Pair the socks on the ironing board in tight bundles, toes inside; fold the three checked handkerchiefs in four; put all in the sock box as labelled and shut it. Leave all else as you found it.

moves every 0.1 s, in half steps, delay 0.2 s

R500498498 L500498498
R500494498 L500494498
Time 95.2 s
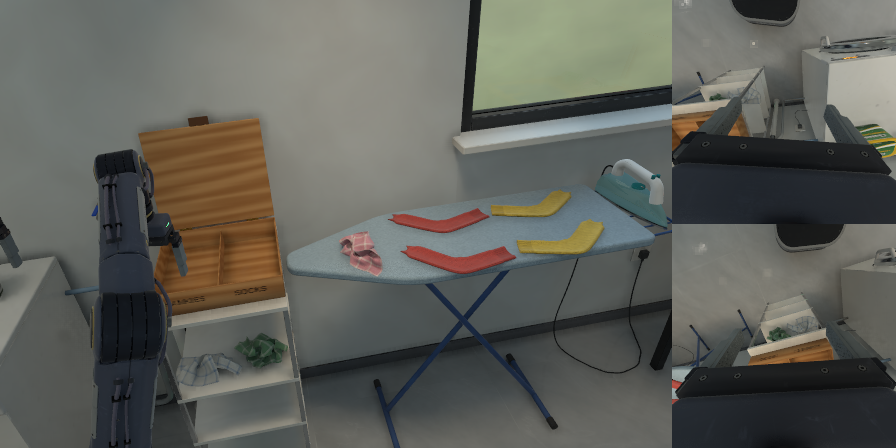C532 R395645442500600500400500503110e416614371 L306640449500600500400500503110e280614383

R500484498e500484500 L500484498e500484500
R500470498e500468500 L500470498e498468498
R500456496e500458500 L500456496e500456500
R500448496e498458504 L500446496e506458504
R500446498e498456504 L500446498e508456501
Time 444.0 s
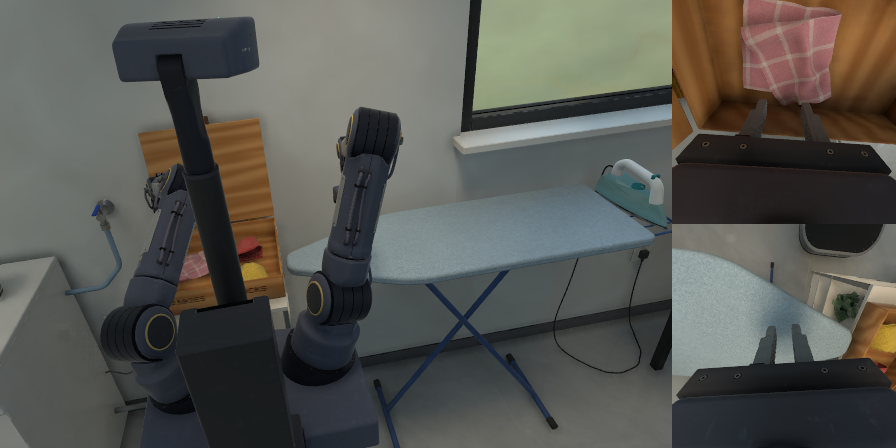C532 R500679528500600500407500464020e509585458 L356709552490599498519500402044e402622491

hold
hold
L490518497498500498500
L480536498496498494500
L476546496496498494500
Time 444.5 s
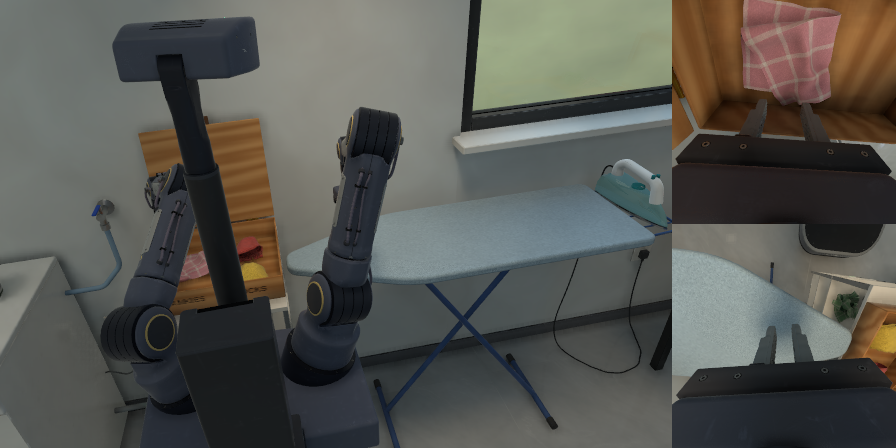C532 R500679528500600500407500464020e509585458 L356709552490599498519500402044e402622491

L478542496498498494500
L488526497
hold
hold
L500498498500500500500
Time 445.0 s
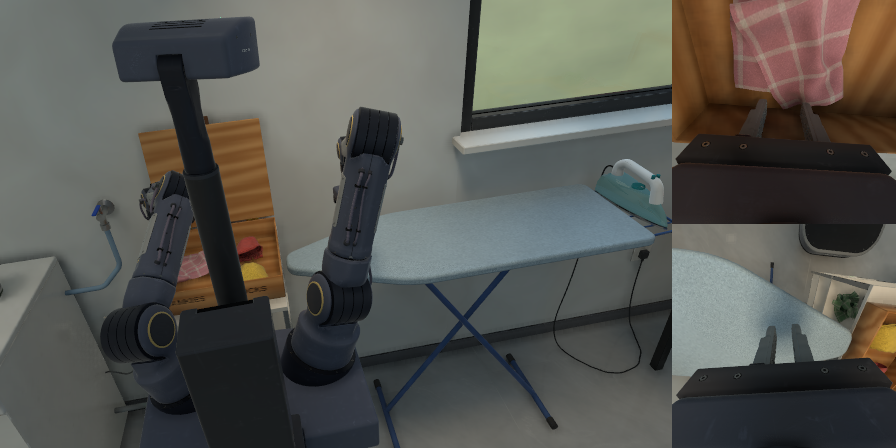C532 R500679528500600500407500464020e509585458 L351719552494600495520496402044e396628496

hold
hold
L498502498
L498506498
L500510498e506512504
L500510498
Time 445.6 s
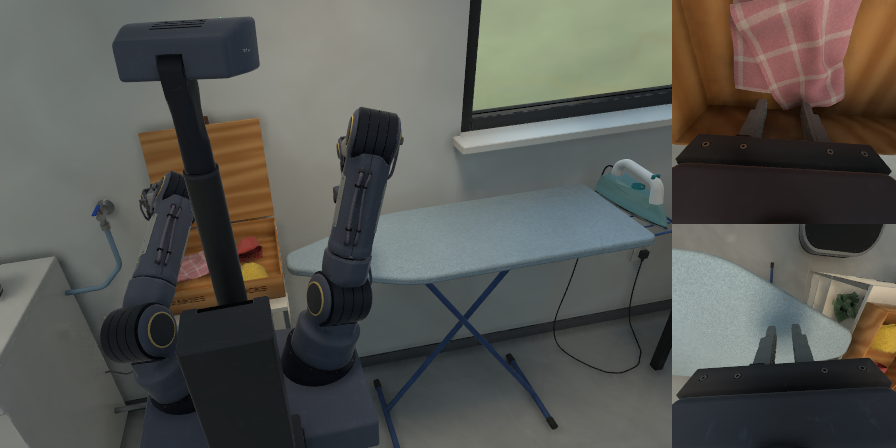C532 R500679528500600500407500464020e509585458 L351720552494600495520496402044e395629496

L500508498
L500508498
L500510498
L500510498
L498510498
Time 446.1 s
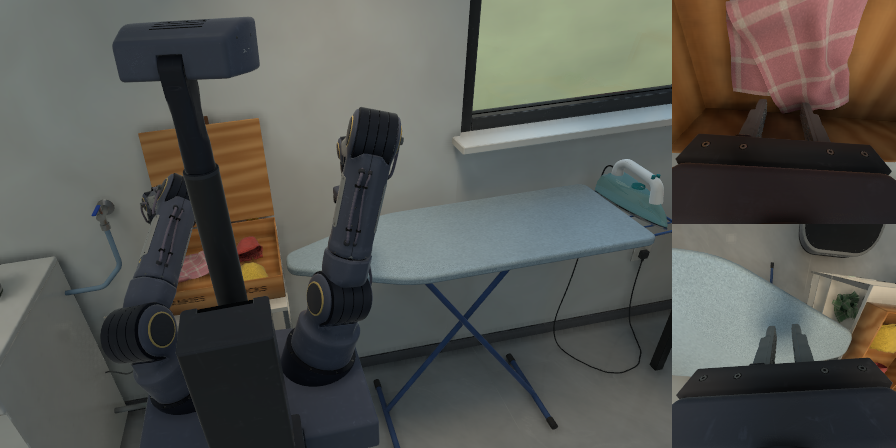C532 R500679528500600500407500464020e509585458 L351722552494600495520496402044e396631496

L500508498
L500508498
L500508498
L500498498
hold
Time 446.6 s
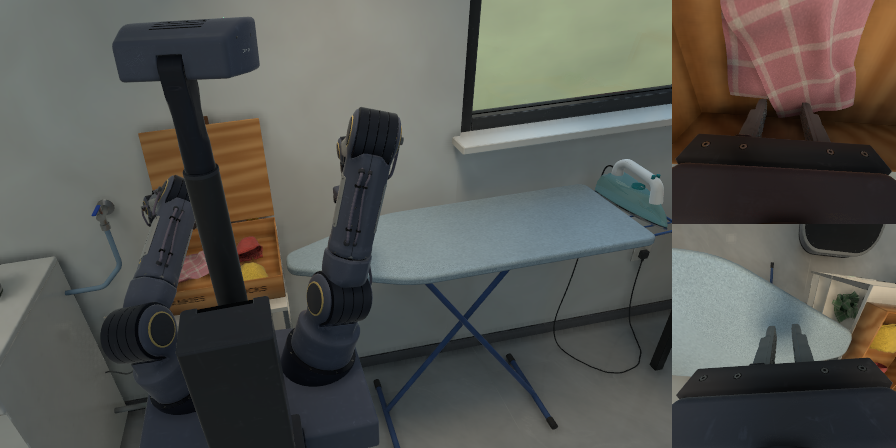C532 R500679528500600500407500464020e509585458 L351725552494600495520496402044e396632497

hold
hold
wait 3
L498502496
L496504496
L496504496
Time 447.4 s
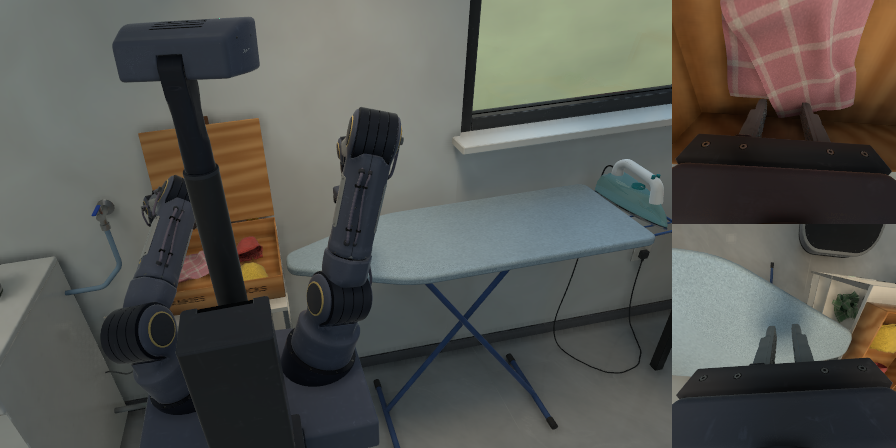C532 R500679528500600500407500464020e509585458 L351725552494600495520496402044e396632497

hold
L498506496
hold
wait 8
L496506496496500500500
L496506496494500500500
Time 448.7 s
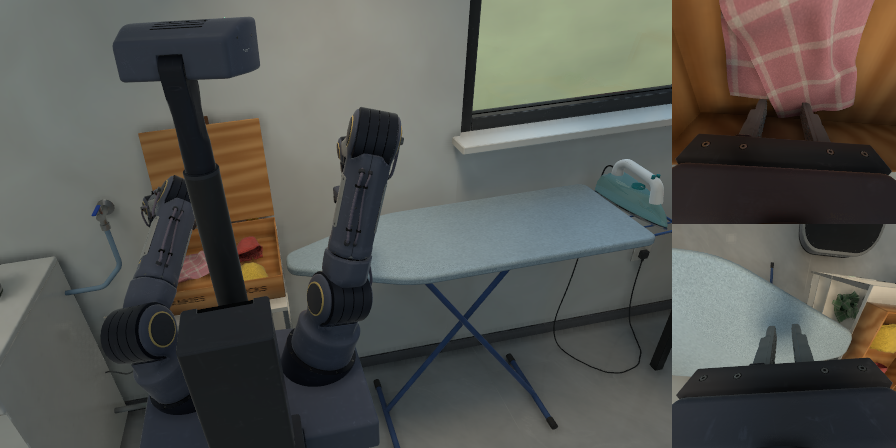C532 R500679528500600500407500464020e509585458 L351725552494600495520496402044e395632497

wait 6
L496506496
hold
hold
hold
hold
hold
L496506496498498500495
hold
L496508494
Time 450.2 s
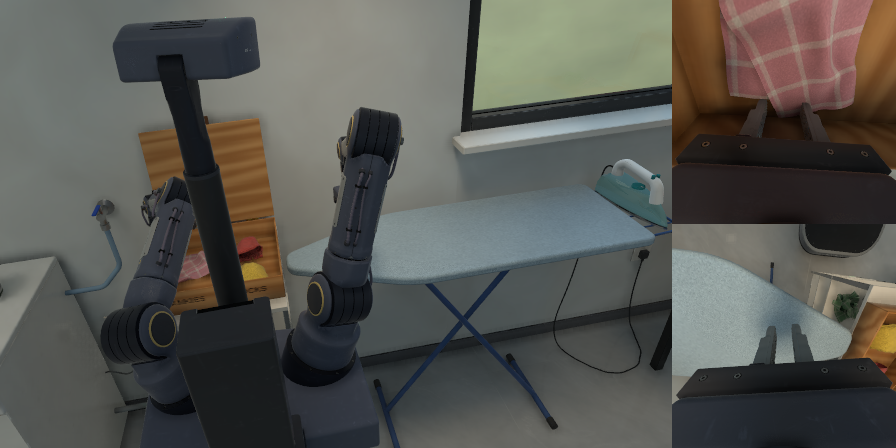C532 R500679528500600500407500464020e509585458 L351725552495600493520494402044e395633498

hold
L497506492498500500496
hold
L497506490498500500496
L499506488
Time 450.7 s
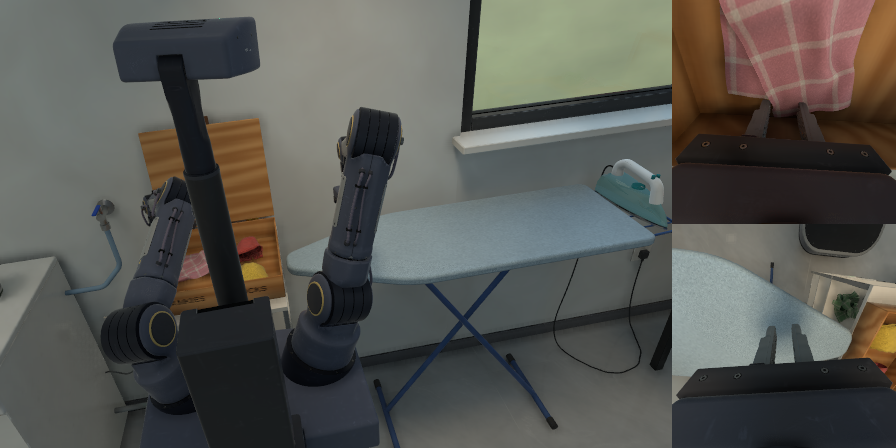C532 R500679528500600500407500464020e509585458 L351725552495600493520494402035e394633498

L499508488498498502496
L499508488
L499508488498500500495
L499508488
L499508490500500500497
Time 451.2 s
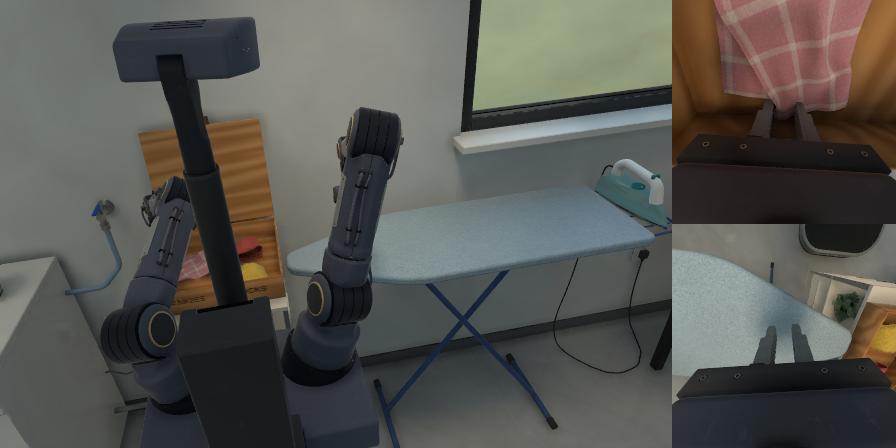C532 R500679528500600500407500464020e509585458 L351725551494600493520494402028e395633497

L499508490
L499508492500500500496
L499508490
L499508492500500500496
L499508490
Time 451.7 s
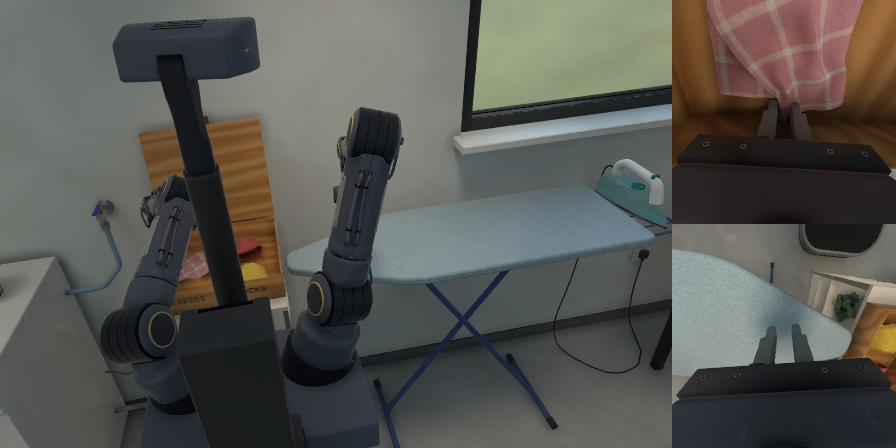C532 R500679528500600500407500464020e509585458 L351725549495600492520494402016e395632497

L499508492500500502494
L499508490500500502494
L501508490
L501510488
L501510488
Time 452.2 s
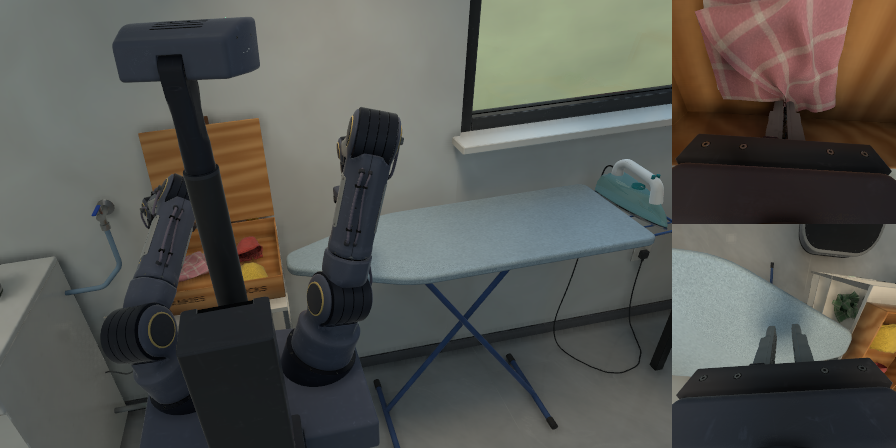C532 R500679528500600500407500464020e509585458 L351725548494600493520494402003e396630496

hold
hold
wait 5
L499502492500500500500
L500496494504500500500
L502490496506500502500
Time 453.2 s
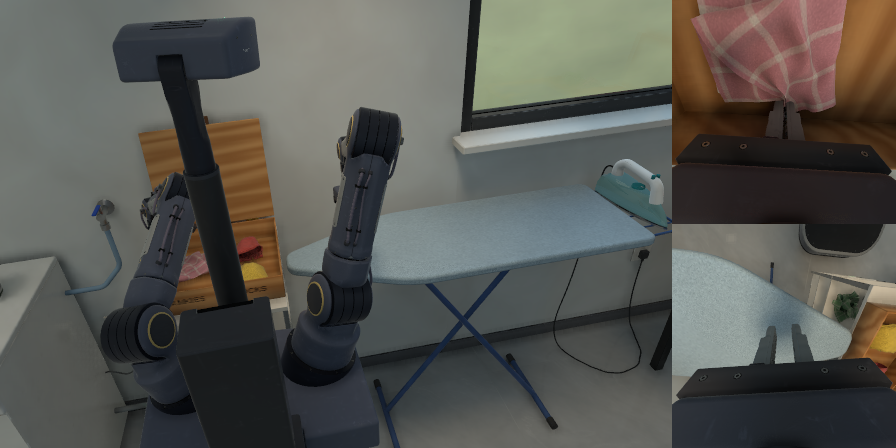C532 R500679528500600500407500464020e509585458 L351725547494600493520495402003e397629496

L502486500508500501500
L502484502512502501500
L502484506516504501500
L505484512518504501500
L505486516520504500500
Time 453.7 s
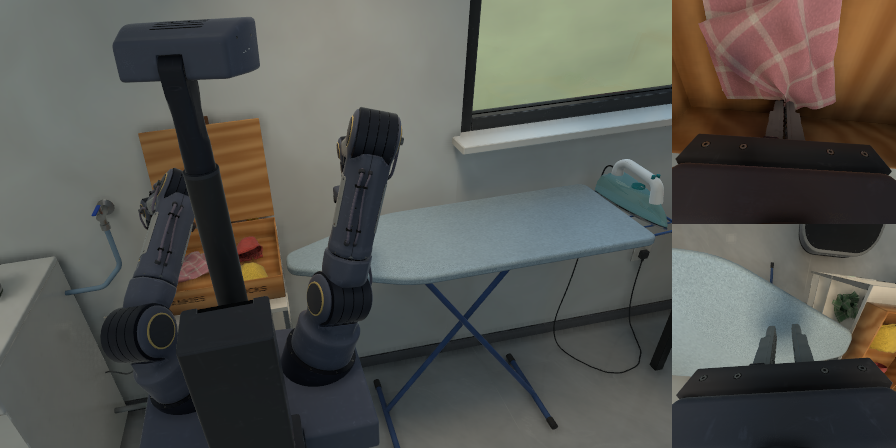C532 R500679528500600500407500464020e509585458 L352722547493600501519503402003e398624493

L508488519520502500500
L508490521518502501500
L505492516
L500496504504502502500
hold
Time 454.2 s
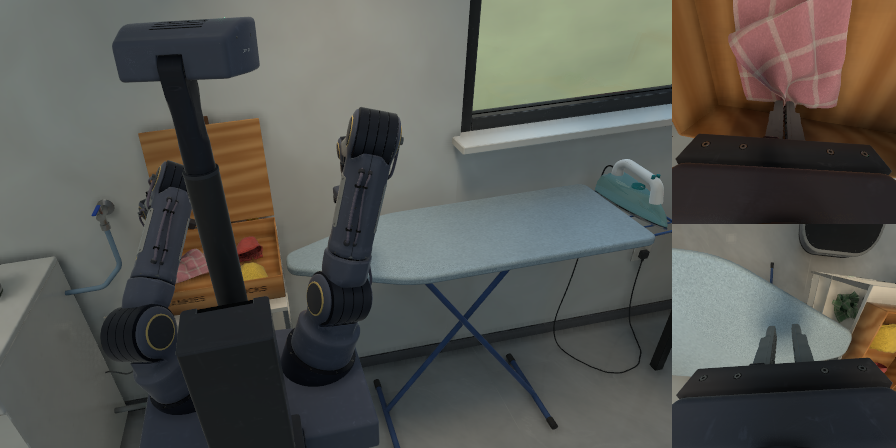C532 R500679528500600500407500464020e509585458 L354719552493598518517519403002e398619490

hold
hold
L502498506504508502500
L505498514508514503500
L505498518510518505500
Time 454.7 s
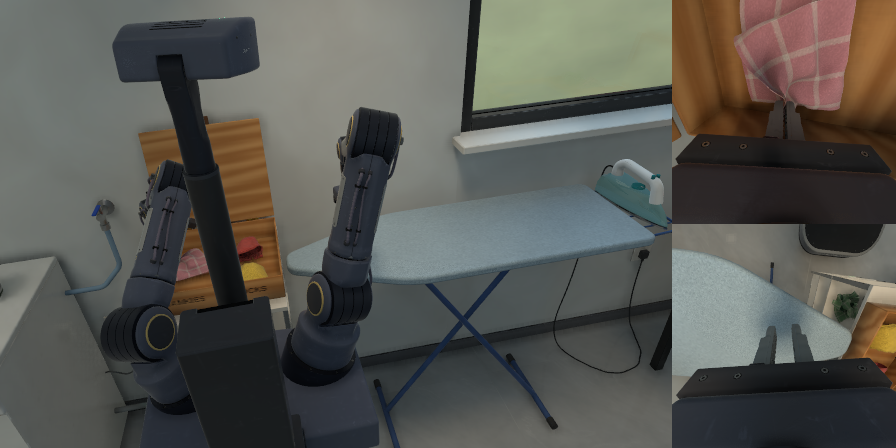C532 R500679528500600500407500464020e509585458 L354719553493598519515520403002e398618489

L503498518512518505500
L503498518512518505500
L503496516512518505500
L505496518512518505500
L503496516510518505500
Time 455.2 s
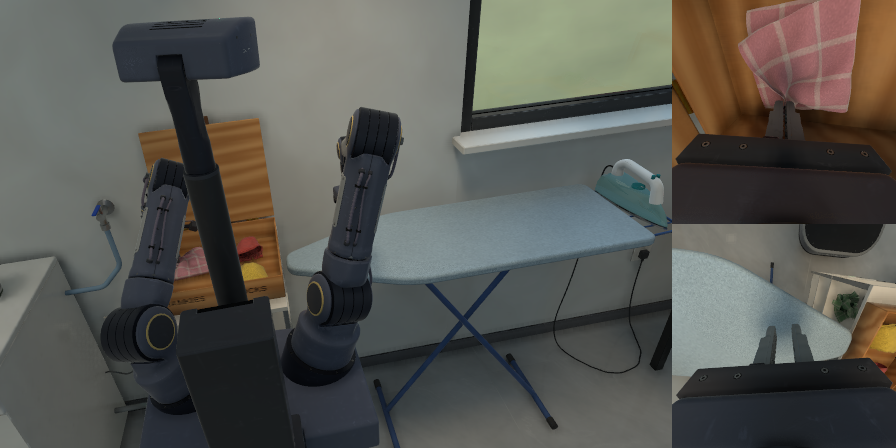C532 R500679528500600500407500464020e509585458 L355719558492595530498530405002e395616488

L501498510506512504500
L500498502
hold
hold
hold
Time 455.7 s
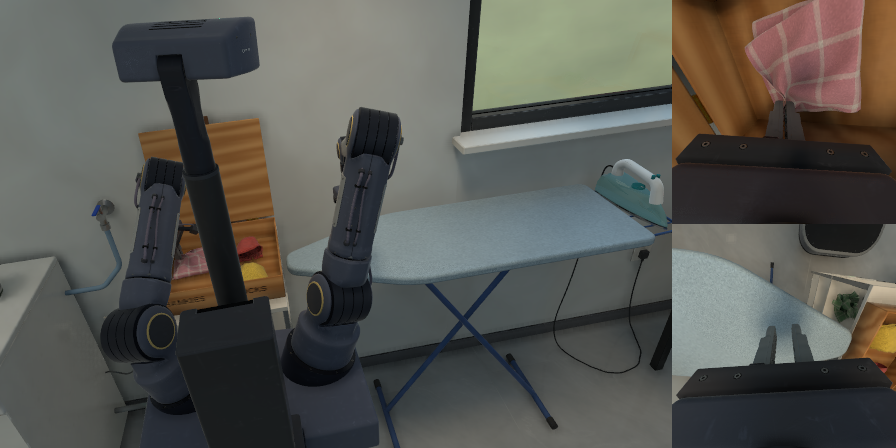C532 R500679528500600500407500464020e509585458 L356718561493593537487535407002e393615488

L500500498
L502500498
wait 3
L500504500502498500500
L502510500504494500500
L504514500504494498500
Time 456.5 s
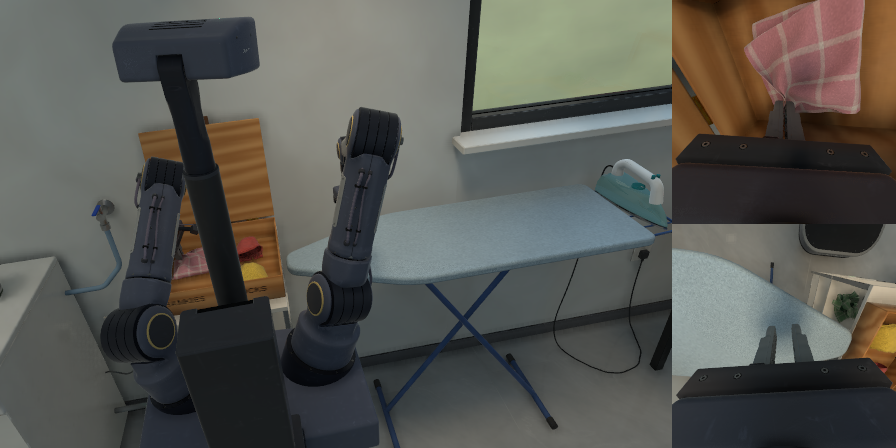C532 R500679528500600500407500464020e509585458 L356719561493593537488536407002e393615488

L504512500504494498500e505510508
L502512500504494498500
L502512500504494500500
L500508500
hold
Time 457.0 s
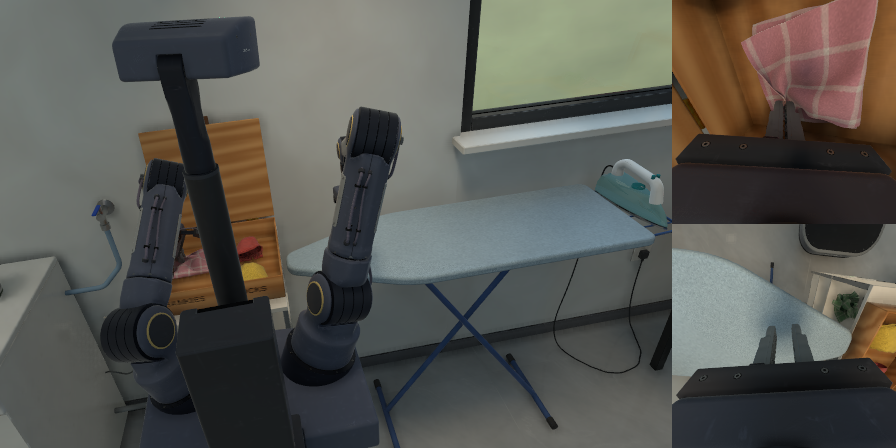C532 R500679528500600500407500464020e509585458 L357723562492591540494539408002e394617489

hold
hold
L500496502500500498521
L500494506
L500496506502498498500
L500496506
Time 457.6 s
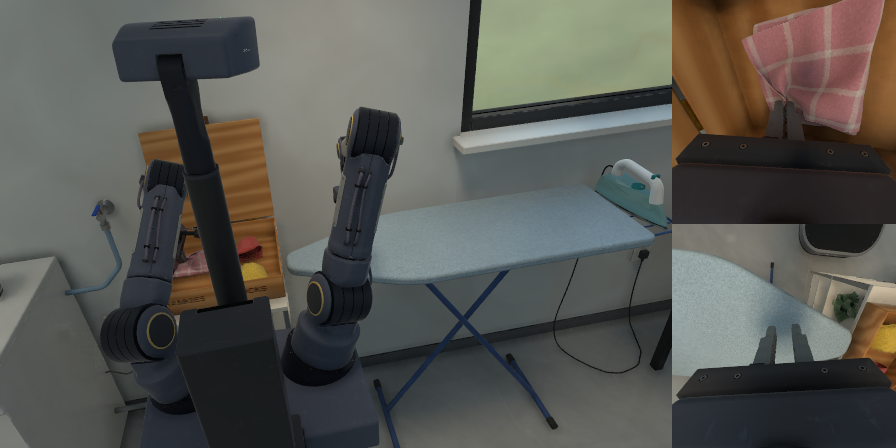C532 R500679528500600500407500464020e509585458 L357723562492591540494539408010e394617489

L500496504500498498500
L500496504
L500496502500498500500
L500498500
L500498500502498500500
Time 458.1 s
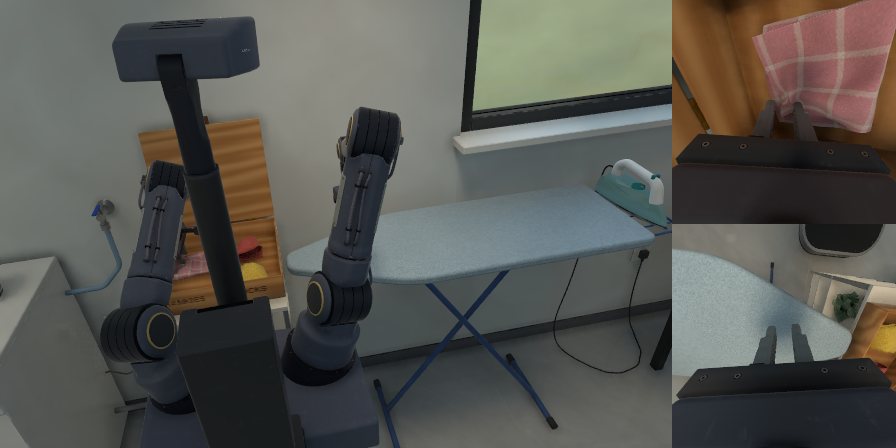C532 R500679528500600500407500464020e509585458 L357722564492591540497540408023e394618490

hold
L498498502
L496498506
L495500512
L493500519
